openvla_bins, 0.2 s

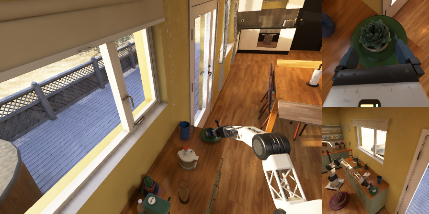R 514 244 1672, -23 17 96, 91 -30 27, 94. Camera 2142, -10 -83 -55

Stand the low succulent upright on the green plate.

134 117 96 128 128 128 255
